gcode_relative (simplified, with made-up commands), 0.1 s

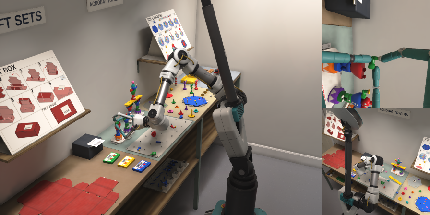R 716 122 119, 98 1 -19, 18 -44 88, 20, tips 0 -17 167, 14 8 167, -14 7 167. Camera -229 1682 1002, 35 -84 -40, -92 -39 0

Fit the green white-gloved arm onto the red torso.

G91 G1 X0.0 Y0.0 Z0.0 A0.0 B0.0 C0.0 S4.3
M100 (index) -0.6 -0.6 -1.1
